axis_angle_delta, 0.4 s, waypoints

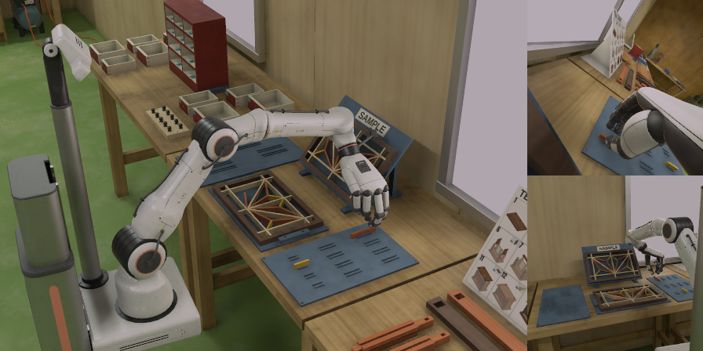R 738 -34 52, 1 -10 -99, 10 -99 10, 12, tips 21 49 177, 34 83 178, 9 84 178, -14 57 94, -30 56 84. Base. Camera -160 -1535 1233, 30 80 -51, 93 -36 -2

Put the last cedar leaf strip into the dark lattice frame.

position: -0.1 0.1 -2.8; gripper: 1.2; thumb: 0.0 0.0 0.0; middle: 0.0 0.0 0.0; little: 0.0 0.0 0.0
